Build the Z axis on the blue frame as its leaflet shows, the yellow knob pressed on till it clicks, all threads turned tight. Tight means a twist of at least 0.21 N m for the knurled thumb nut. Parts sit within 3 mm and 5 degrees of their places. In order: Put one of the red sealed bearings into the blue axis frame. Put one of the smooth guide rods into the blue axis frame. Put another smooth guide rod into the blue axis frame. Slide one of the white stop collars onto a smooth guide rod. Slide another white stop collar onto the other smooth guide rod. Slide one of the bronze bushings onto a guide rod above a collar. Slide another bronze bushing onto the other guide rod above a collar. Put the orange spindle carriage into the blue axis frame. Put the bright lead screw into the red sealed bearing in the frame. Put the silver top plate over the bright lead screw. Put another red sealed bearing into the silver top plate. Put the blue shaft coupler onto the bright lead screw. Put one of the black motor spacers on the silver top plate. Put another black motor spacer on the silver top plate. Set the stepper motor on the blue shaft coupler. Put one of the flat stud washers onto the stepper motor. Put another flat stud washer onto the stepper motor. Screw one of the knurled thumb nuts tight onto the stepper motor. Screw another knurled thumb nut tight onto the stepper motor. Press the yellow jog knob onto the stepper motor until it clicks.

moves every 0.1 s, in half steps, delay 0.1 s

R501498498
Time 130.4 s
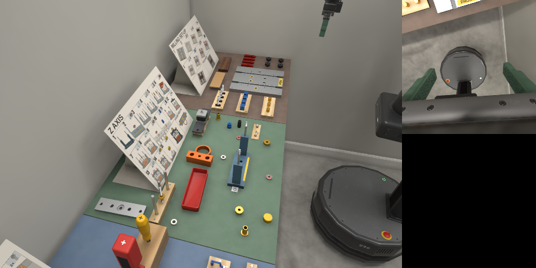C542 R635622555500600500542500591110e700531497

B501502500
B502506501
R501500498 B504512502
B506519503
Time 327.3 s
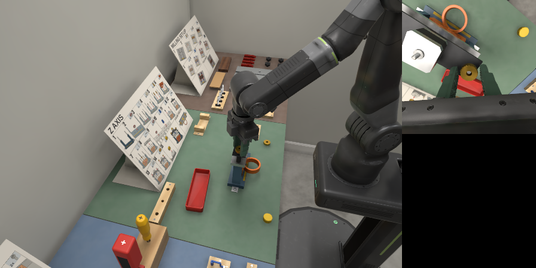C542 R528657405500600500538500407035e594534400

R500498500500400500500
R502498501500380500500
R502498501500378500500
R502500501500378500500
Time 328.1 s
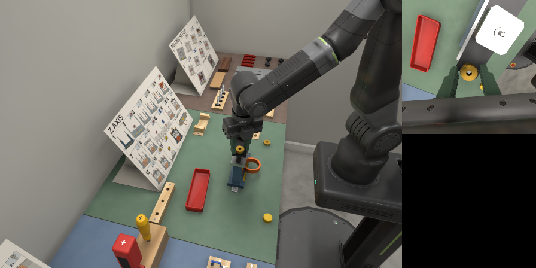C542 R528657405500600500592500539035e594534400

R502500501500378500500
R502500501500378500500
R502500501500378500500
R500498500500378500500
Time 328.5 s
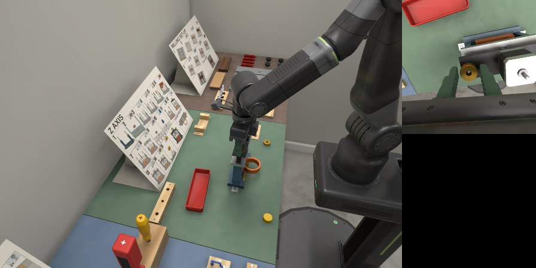C542 R528657405500600500527500596035e594534400

R500498500500378500500
R503500499500378500500
R502500501500378500500
R502498501502376501500
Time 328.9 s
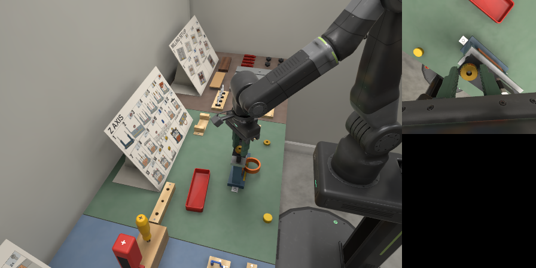C542 R528657405500600500441500581035e594534400

R502498501502376501500
R502500501500378500500
R502500501500378500500
R500498500500378500500
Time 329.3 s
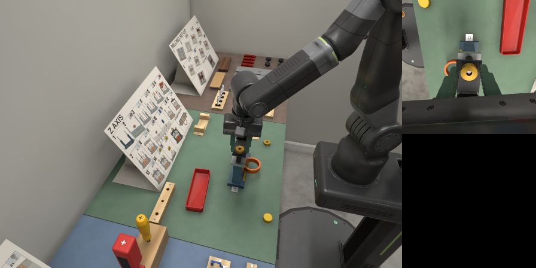C542 R528657405500600500400500504035e594534400

R502498501500378500500
R502500501500378500500
R502500501500378500500
R500498500500378500500
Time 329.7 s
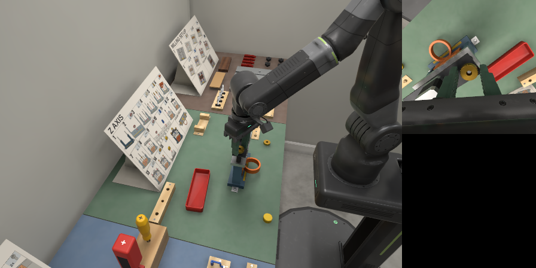C542 R528657405500600500435500424035e594534400

R500498500500386500500
R502500501500428500500
hold
R502498501499496502500
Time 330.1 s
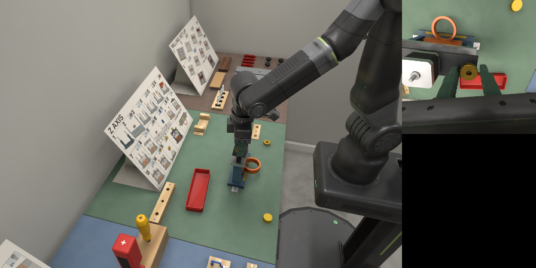C542 R528657405500600500494500400035e594534400

hold
hold
R502500501500500500465
hold
hold
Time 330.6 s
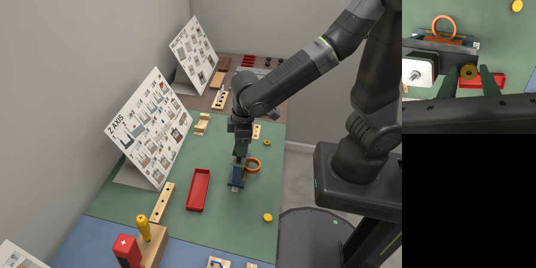C542 R528657405500600500495500400035e594534400

hold
hold
hold
R502500501500550500500
R502500501500600500500
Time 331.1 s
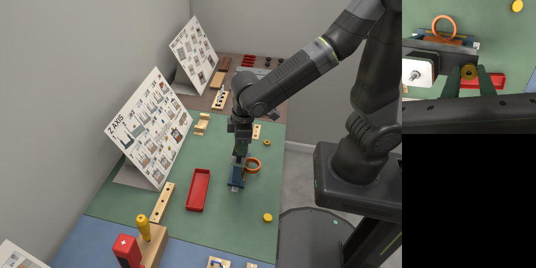C542 R528657405500600500495500400027e594534400

R502500501500622500500
R502500501500622500500
R502500501500622500500
R502500501500622500500
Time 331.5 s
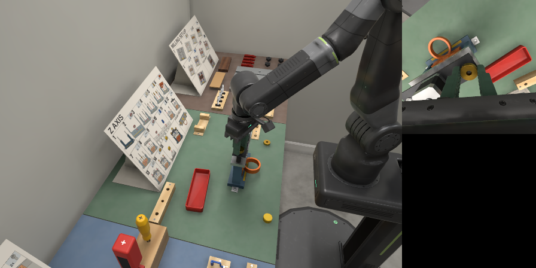C542 R528657405500600500425500434027e594534400

R502500501500622500500
R502500501500622500500
R502500501500622500500
R502500501499622502500
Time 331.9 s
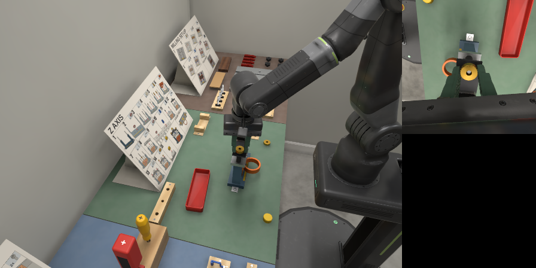C542 R528657405500600500402500518027e594534400

R500500500499622502500
R500500500500622500500
R500500500500622500500
R500500500500624500500
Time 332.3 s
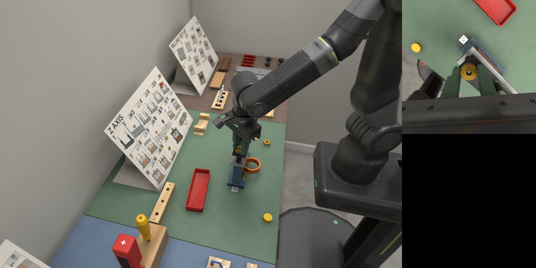C542 R528657405500600500453500588026e594534400

R500500500500624500500
R502500501499622502500
R502500501499622502500
R502500501500622500500
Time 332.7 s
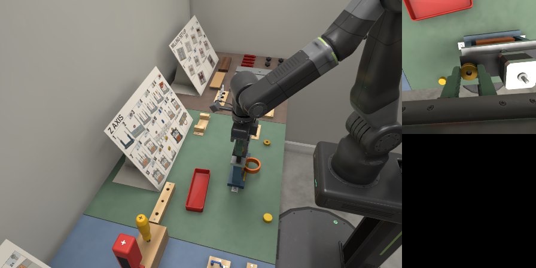C542 R528657405500600500540500592026e594534400

R502500501500622500500
R502500501500622500500
R502500501500622500500
R502500501500622500500
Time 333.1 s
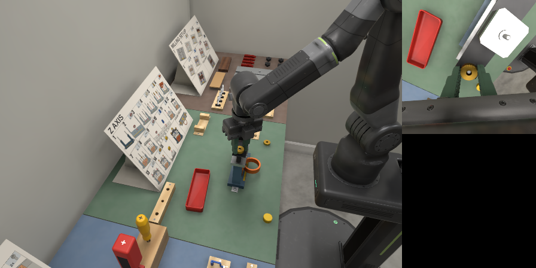C542 R528657405500600500596500526026e594534400

R502500501500622500500
R502500501499622502500
R502500501499622502500
R502500501500616500500
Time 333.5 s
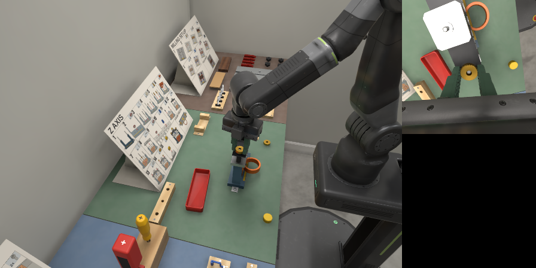C542 R528657405500600500581500441026e594534400

R502500501500574500500
hold
R502500501500504500500
hold
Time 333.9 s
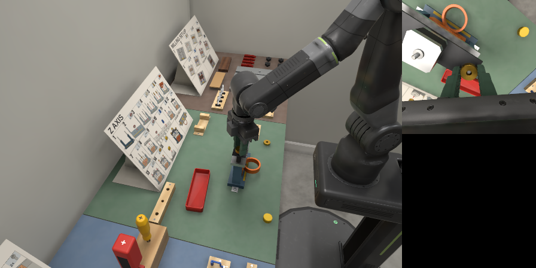C542 R528657405500600500538500408026e594534400

hold
R502500501500500500510
R502500501500500500508
hold
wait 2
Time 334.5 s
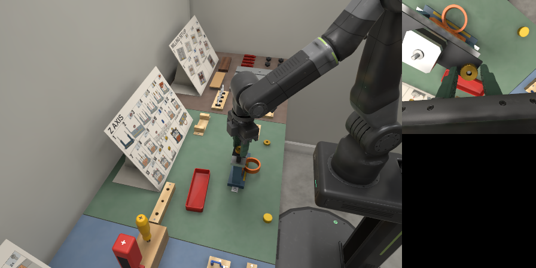C542 R528657405500600500538500407036e594534400

hold
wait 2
R500498500500450500500
R500498500500400500500
R502500501500380500500
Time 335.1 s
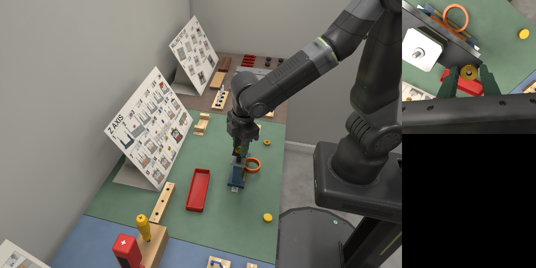C542 R528657405500600500550500413034e594534400

R502500501500378500500
R502500501500378500500
R502498501500378500500
R502498501500378500500
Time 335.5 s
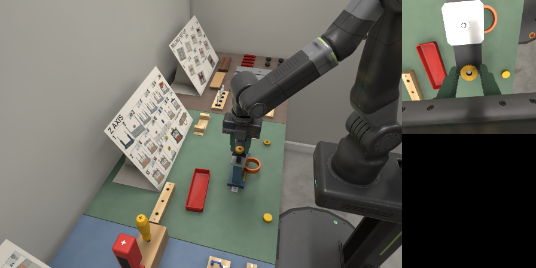C542 R528657405500600500599500484034e594534400

R502498501500378500500
R502500501500378500500
R502500501500378500500
R502500501500378500500
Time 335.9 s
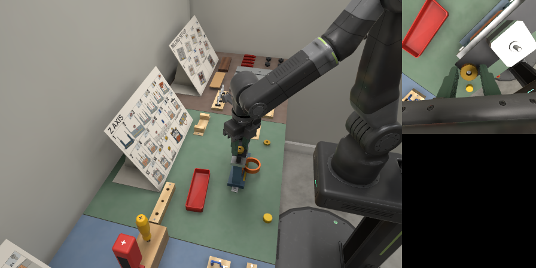C542 R528657405500600500574500567034e594534400

R500498500500378500500
R500498500500378500500
R502500501500378500500
R502500501500378500500
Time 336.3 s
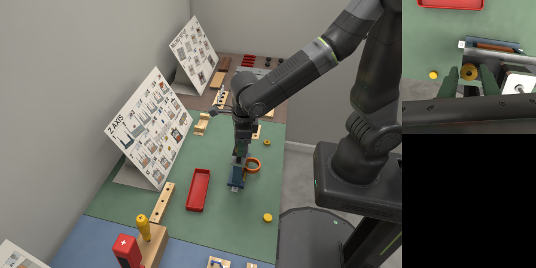C542 R528657405500600500493500600034e594534400

R502498501500378500500
R502498501500376500500
R502500501502376501500
R502500501502378501500
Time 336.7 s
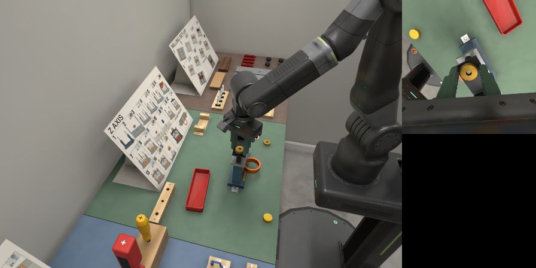C542 R528657405500600500418500557034e594534400

R503498499500378500500
R502498501500378500500
R500500500500378500500
R500500500500378500500
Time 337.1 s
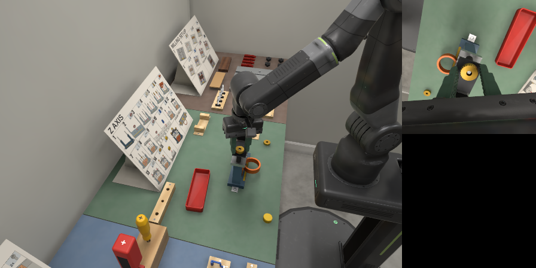C542 R528657405500600500404500471034e594534400

R502498501500378500500
R502498501500378500500
R502500501500386500500
R502500501500428500500
